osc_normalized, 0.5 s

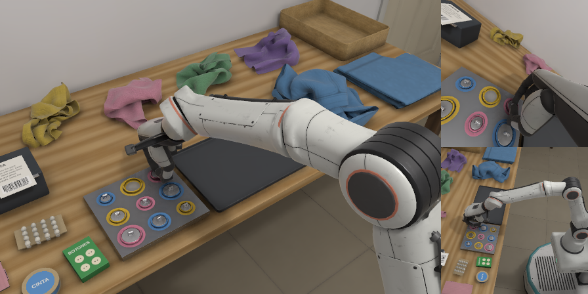R 740 -79 802, -1 0 -100, 95 -31 0, 0, tips 25 54 154, 27 77 156, 9 63 92, -15 60 82, -31 59 75. Camera 138 383 1529, 50 -57 -65, -74 -67 2

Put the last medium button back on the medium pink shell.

[0.022, -0.009, 0.102, 0.000, 0.000, 0.000, 0.98, 0.000, -0.023, 0.002, -0.007, 0.038, 0.000, 0.000, -0.005, 0.023, 0.002, -0.009, 0.020, -0.004, -0.005, 0.010]
